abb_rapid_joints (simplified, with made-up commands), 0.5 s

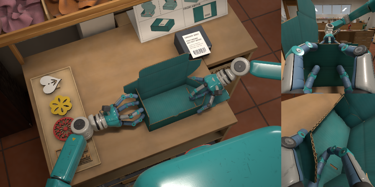R joints 45 56 -65 100 124 -41 15, 411 -120 28, -4 85 -53, 100 4 -1, 126, tips 0 -62 122, 6 0 122, 0 84 117, -3 0 122. L joints 23 41 -37 94 -37 52 -142, 413 99 101, 3 -100 7, -71 3 70, 62, tips 0 38 123, 38 0 123, 0 -37 122, -38 0 123. Torso joints 470. Base. Camera -56 225 1168, 43 -13 -89, -33 -94 -2
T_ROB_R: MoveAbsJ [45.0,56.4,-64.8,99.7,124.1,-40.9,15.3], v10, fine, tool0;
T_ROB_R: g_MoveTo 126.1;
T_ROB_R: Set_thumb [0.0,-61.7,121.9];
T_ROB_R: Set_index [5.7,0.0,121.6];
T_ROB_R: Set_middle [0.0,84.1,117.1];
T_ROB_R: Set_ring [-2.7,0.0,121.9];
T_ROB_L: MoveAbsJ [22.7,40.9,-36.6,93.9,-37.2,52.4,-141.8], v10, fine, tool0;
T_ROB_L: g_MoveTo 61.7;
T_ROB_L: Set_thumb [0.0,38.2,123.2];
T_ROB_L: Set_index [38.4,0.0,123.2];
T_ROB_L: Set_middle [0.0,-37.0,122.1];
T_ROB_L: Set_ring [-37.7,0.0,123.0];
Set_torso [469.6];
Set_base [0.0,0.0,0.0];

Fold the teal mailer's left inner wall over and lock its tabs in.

T_ROB_R: MoveAbsJ [45.0,56.1,-64.9,99.5,124.1,-40.7,15.4], v10, fine, tool0;
T_ROB_R: g_MoveTo 117.1;
T_ROB_R: Set_thumb [0.0,-44.0,123.8];
T_ROB_R: Set_index [-6.3,0.0,113.9];
T_ROB_R: Set_middle [0.0,60.6,127.2];
T_ROB_R: Set_ring [11.4,0.0,112.8];
T_ROB_L: MoveAbsJ [26.4,44.6,-41.9,96.1,-41.0,47.9,-137.4], v50, fine, tool0;
T_ROB_L: g_MoveTo 66.1;
T_ROB_L: Set_thumb [0.0,38.5,123.2];
T_ROB_L: Set_index [39.0,0.0,123.1];
T_ROB_L: Set_middle [0.0,-40.4,124.4];
T_ROB_L: Set_ring [-39.1,0.0,123.2];
